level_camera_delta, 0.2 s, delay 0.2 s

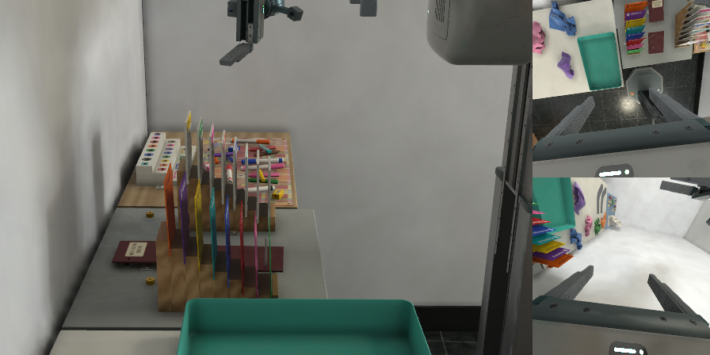R -71 247 1522, -29 9 -95, 3 -99 -11, 128. L 153 165 1259, 0 100 0, -1 0 100, 128. Base. Camera 760, 0 34 94, 100 -1 0

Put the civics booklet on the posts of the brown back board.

R438548553477562401500 B500500500
